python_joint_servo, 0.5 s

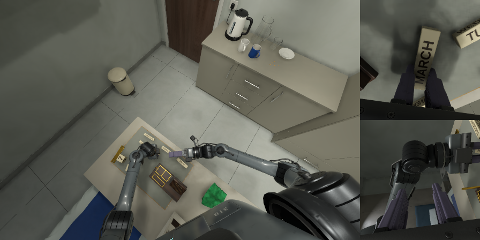R joints -11 34 -39 95 -25 26 -89, 306 -12 233, 34 94 -7, 6 -10 -99, 42. L joints 10 6 -29 63 -36 -63 -47, 383 87 26, -3 -8 -100, 95 -32 0, 21. Torso joints 661. Base. Camera 211 -23 988, 33 -15 -93, -41 -91 0
right.servo_j([-0.183, 0.586, -0.688, 1.661, -0.440, 0.455, -1.561])
right.gripper.move(0.042)
left.servo_j([0.170, 0.109, -0.513, 1.102, -0.626, -1.107, -0.823])
left.gripper.move(0.021)
torso.move(0.661)
base.move(0.000, 0.000, 0.000)

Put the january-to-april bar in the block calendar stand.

left.servo_j([0.051, 0.059, -0.356, 1.341, -0.683, -1.284, -0.651])
left.gripper.move(0.011)
